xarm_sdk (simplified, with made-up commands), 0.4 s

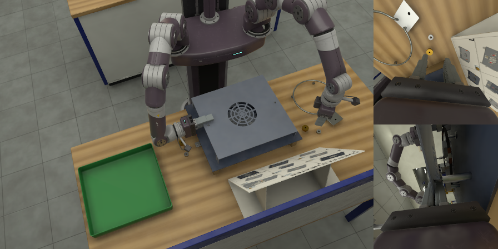R 410 -120 136, -12 99 2, -1 2 -100, 8. L 525 304 145, 0 0 -100, 85 -53 0, 41. Base. Camera 1086 -286 1277, -51 5 -86, 22 97 -7
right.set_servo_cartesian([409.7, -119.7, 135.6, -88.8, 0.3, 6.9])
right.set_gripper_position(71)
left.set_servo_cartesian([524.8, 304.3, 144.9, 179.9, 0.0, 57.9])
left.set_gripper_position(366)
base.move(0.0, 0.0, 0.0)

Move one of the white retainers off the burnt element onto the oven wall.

right.set_servo_cartesian([407.4, -128.5, 198.3, -87.4, -0.1, 2.3])
right.set_gripper_position(0)
left.set_servo_cartesian([524.5, 304.4, 144.9, 179.9, 0.0, 57.9])
